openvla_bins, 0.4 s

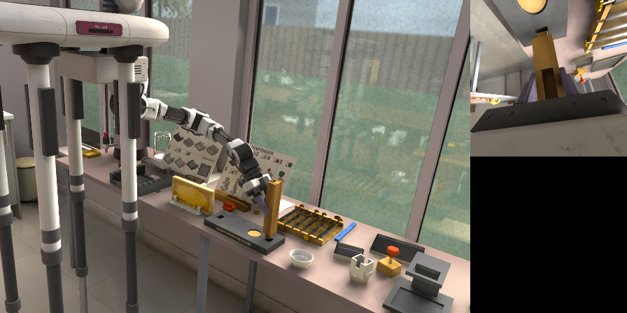R 126 188 1352, 44 89 -13, 63 -20 75, 43. Base. Camera 733, 8 -95 -31

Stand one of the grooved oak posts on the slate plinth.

128 141 132 127 129 130 74 128 128 128
